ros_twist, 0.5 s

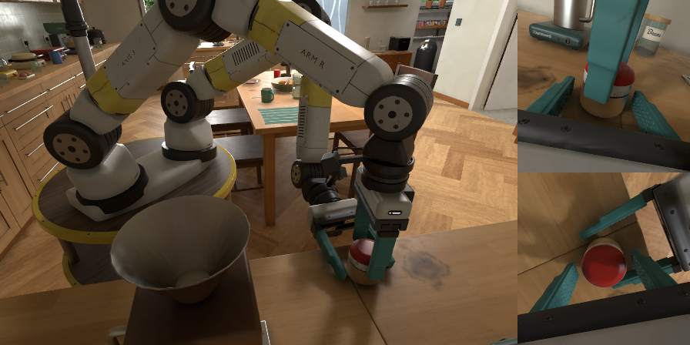R 692 -13 52, 0 0 -100, -56 83 0, 80. L 691 -11 16, 75 -63 -20, -64 -77 0, 86. Camera 760 -423 432, -51 70 -50, 82 58 -3

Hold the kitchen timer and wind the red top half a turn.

right_twist: {linear: {x: 0.002, y: 0.000, z: 0.056}, angular: {x: 0.00, y: 0.00, z: 0.00}}
right_gripper: {position: 0.080}
left_twist: {linear: {x: -0.043, y: 0.036, z: 0.013}, angular: {x: 0.00, y: 0.00, z: 0.00}}
left_gripper: {position: 0.086}
